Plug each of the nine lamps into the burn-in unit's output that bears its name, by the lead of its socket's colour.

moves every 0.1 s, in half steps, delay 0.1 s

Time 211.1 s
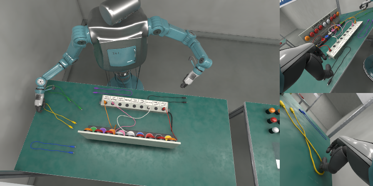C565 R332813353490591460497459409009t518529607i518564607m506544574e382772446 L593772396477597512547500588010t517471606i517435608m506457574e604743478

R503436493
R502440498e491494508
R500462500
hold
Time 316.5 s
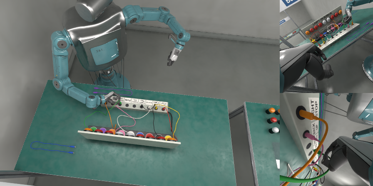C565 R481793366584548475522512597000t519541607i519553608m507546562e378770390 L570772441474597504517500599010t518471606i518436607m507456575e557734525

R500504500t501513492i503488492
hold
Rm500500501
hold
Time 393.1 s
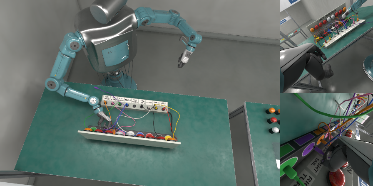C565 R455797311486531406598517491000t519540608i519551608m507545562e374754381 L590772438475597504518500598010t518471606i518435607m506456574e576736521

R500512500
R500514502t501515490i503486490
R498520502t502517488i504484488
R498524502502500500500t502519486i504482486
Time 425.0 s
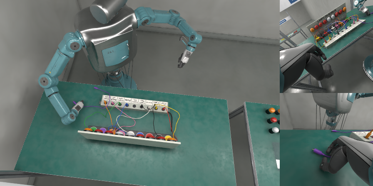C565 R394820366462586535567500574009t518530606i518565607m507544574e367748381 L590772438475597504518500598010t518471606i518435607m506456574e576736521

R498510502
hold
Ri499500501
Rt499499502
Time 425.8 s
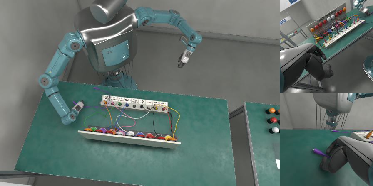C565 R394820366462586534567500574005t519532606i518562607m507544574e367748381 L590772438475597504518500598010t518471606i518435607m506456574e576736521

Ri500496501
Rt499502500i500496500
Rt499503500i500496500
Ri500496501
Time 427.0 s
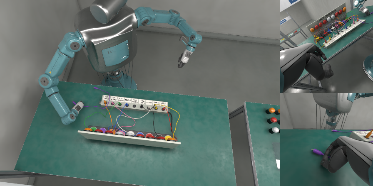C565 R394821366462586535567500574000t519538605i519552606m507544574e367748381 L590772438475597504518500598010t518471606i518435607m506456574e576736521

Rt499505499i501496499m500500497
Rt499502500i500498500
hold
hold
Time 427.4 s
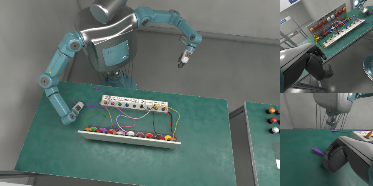C565 R394821366462586535567500574000t519538605i519552607m507544571e367748381 L590772438475597504518500598010t518471606i518435607m506456574e576736521

hold
hold
R498496500
R500472500
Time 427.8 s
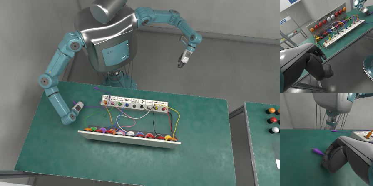C565 R394820366462586534567500574000t519537606i519552607m507544571e367748381 L590772438475597504518500598010t518471606i518435607m506456574e576736521

R505436495t499503499i500497499
R512402488498502500500t499504498i501496498
R521382482493506497500m500500499
R528372475491510493500
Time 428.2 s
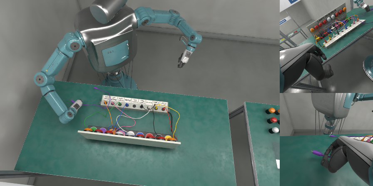C565 R396802364463587533569501573000t519538606i519551608m507544571e361739381 L590772438475597504518500598010t518471606i518435607m506456574e576736521

R539378469484514489500
R556392460479516481500
R573416455472520476500
R585448453465524475500m499500501
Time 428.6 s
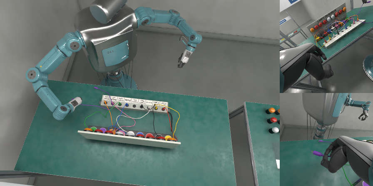C565 R408780356477595522577504564000t519538606i520551608m507544570e357730379 L590772438475597505518500598010t518471606i518435607m506456574e576736521

R589474450459526475500
R587490449455526473500e494494503
R578498446453526476500e491492506
R565502440450526478500e488494510
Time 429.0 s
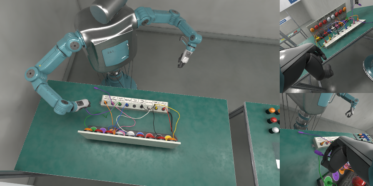C565 R427777344496600494588507547000t518538606i520551608m506544571e357728379 L590772438475597504518500598010t518471606i518435607m506456574e576736521

R554504436446526479500t500504498
R545502431444526481500t500505498i501495498
R541502430443526485500i501495497m500500499
R541502432441526488500t500506497i501494496
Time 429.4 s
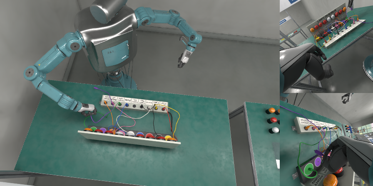C565 R437777329503590456596510527000t519538606i520551608m506544571e355729381 L590772438475597504518500598010t518471606i518435607m506456574e576736521

R546504437439524490500t500507497i501493496
R551504443438524494500t499508496i500493495
R552516449439524496500e559616522
R548534457439526500500t501508496i498495497m500500499
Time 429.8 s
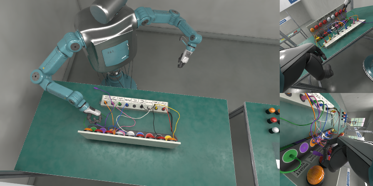C565 R447777315497564423599511505000t517540605i523548606m506544570e362745383 L590772438475597505518500598010t518471606i518435607m506456574e576736521

R534556472448522503500t502509496
R516572487464514502500i499493496
R502556500482506503500t503510494i502492494m500500499
R498526502i502492494
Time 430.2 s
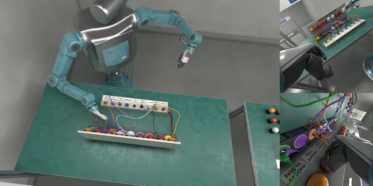C565 R451787311487542410599512491000t516540606i519549607m506543569e373763393 L590772438475597505518500598010t518471606i518435607m506456574e576736521

Rt503511494i502491494
Rm500500499
R500500500t502507496i501495496m500500498
R505494507504500499500t502504497i501498497
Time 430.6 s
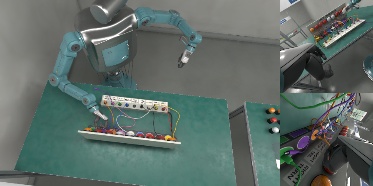C565 R451787311487541410599512491000t516540606i519550607m506544568e373764394 L590772438475597505518500598010t518471606i518435607m506456574e576736521

R511486514510502498500t502497499i500507499m500500502
R518484523523504494500t502489501i499514501
R523490529539506491500t501487503i499515502m500500506
R524496534551508489500t500490502i498510501m500500506
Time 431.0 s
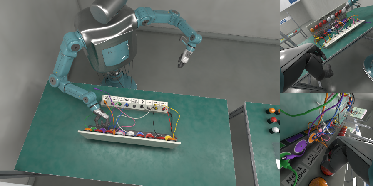C565 R454785316486556418599510490006t518532606i519562608m506543570e375762390 L590772438475597504518500598010t518471606i518435607m506456574e576736521

R524500534557510488500t500496500m500500504
R524500532560512486500t500500499i499500500
R523500530560514484500
R521506527558514484500
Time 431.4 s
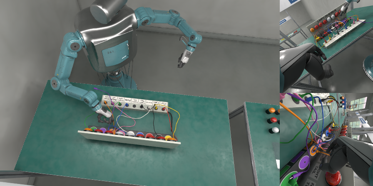C565 R459787324488585449599505485011t518529607i518565608m506543574e381761383 L590772438475597505518500598010t518471606i518435607m506456574e576736521

R518518523558516482500
R513528514552516483500
R505534507544514484500
R500534500531510489500
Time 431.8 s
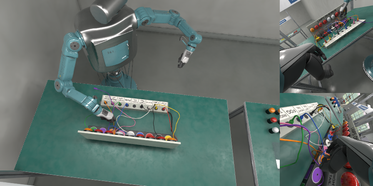C565 R462793329496599488597501475010t518529606i518565608m506543574e386762381 L590772438475597505518500598010t518471606i518435607m506456574e576736521

R500534500
R500526500504502497500
R500516500
hold
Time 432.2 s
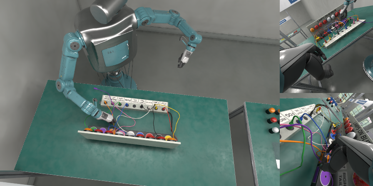C565 R462798329498600492596500473010t518529606i518565608m506543574e387763383 L590772438475597504518500598010t518471606i518435607m506456574e576736521

Rt500501500
R500500500
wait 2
R500524498
R502544498
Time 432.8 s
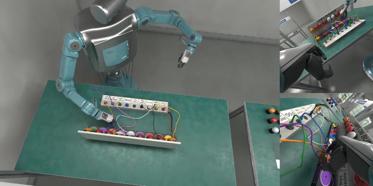C565 R462799328498600491596500473009t518530606i518565608m506543574e387764383 L590772438475597504518500598010t518471606i518435607m506456574e576736521

R502546500
R502534500
R500524500
R500520500
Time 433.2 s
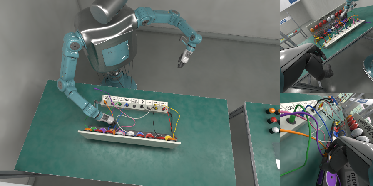C565 R463807328498600492596500473009t518530606i518565608m506543574e388765385 L590772438475597504518500598010t518471606i518435607m506456574e576736521

R500516500
R500514500i500499500
R500510500
hold
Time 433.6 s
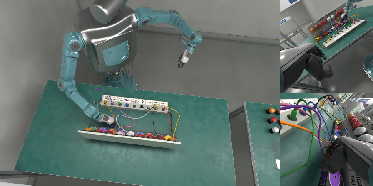C565 R463810328498600491596500473009t518530606i518565608m506543574e388766386 L590772438475597504518500598010t518471606i518435607m506456574e576736521

hold
hold
R500504500t500504500i501495500
R500508500
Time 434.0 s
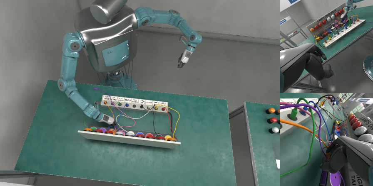C565 R463810328498600491596500473008t518530606i518564608m506543574e389766386 L590772438475597504518500598010t518471606i518435607m506456574e576736521

R500510500t500504500i501495500
Ri500495500
Rt500502500i500495500
Ri500495500
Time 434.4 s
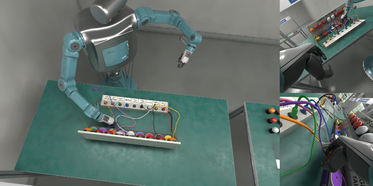C565 R463811328498600491596500473000t518535607i519557608m506543574e389766386 L590772438475597504518500598010t518471606i518435607m506456574e576736521

Rt500502500i501495500
Rt500503500i501495499
Rt500503500i501495499
R498500500t500504500i501495499
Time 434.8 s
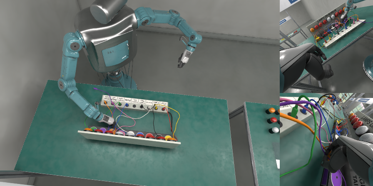C565 R463812328498600491596500473000t518537607i519553608m506543574e389766386 L590772438475597504518500598010t518471606i518435607m506456574e576736521

R492500501t500505499i501495498
R486498502t500501499i500498499
R480494503t500503498i500496497m500500499
R472490503t500506497i500494496m500500497
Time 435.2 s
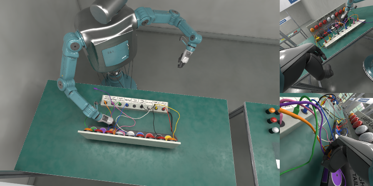C565 R460811329498600491596500473000t518537607i519552609m506543574e386766387 L590772438475597504518500598010t518471606i518435607m506456574e576736521

R466484504t500507496i501493495
R461478507m500500497
R456472505500498500500m500500497e465488508
R454462506500496500500m500500497
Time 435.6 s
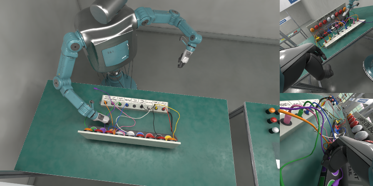C565 R452807330498600491596500474000t518538606i519551608m506544570e379764388 L590772438475597504518500598010t518471606i518435607m506456574e576736521

R452434504500486500500m500500497
R452406504500476500500m500500497
R464390502500468502500m500500497
R478384502502464502500m500500497
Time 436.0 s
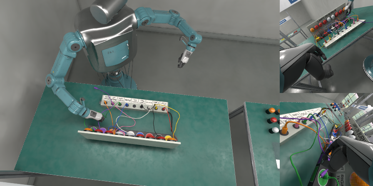C565 R443789331499600490599500488000t518538606i519551608m506544566e370755385 L589772438475597504518500598010t518471606i518435607m506456574e576736521

R488380502502462500500m500500497
R492382512502460500500m500501498
R492392536500462500500m500501498
R492406558500464500500m500501499
